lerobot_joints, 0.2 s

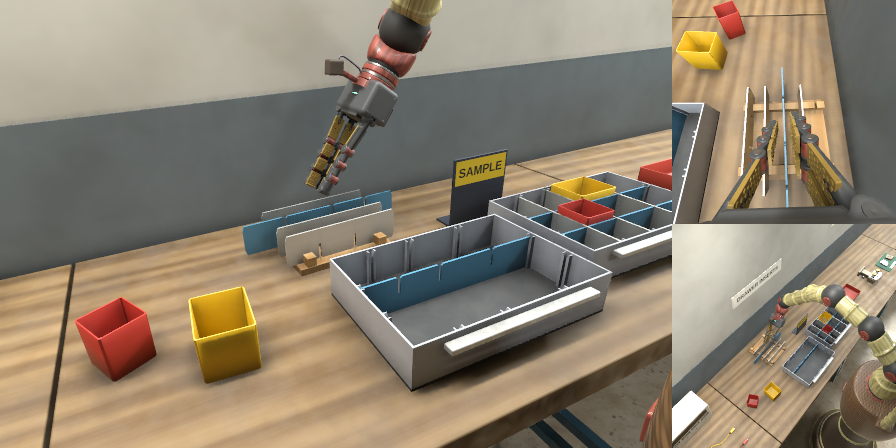R joints 18 58 12 69 43 57 50, 743 -59 112, 8 58 -81, 99 -13 0, 18. Torso joints 400. Camera 142 322 369, 75 -50 -43, -57 -82 -5
{"j1.pos": 17.6, "j2.pos": 58.1, "j3.pos": 12.1, "j4.pos": 68.6, "j5.pos": 43.3, "j6.pos": 56.7, "j7.pos": 50.4, "grip.pos": 14, "t1.pos": 400.0}

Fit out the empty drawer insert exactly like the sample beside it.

{"j1.pos": 17.7, "j2.pos": 58.3, "j3.pos": 12.1, "j4.pos": 68.4, "j5.pos": 43.6, "j6.pos": 56.7, "j7.pos": 49.9, "grip.pos": 14, "t1.pos": 399.9}
